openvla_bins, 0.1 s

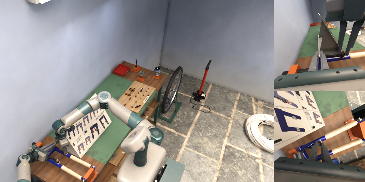R -501 418 1664, -6 75 66, 48 60 -64, 16. L -594 384 1693, 39 -19 90, 89 34 -31, 9. Base. Camera 1568, 6 -75 -66

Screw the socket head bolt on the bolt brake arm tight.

128 128 128 128 128 127 0 128 128 128 128 128 128 0 128 128 128
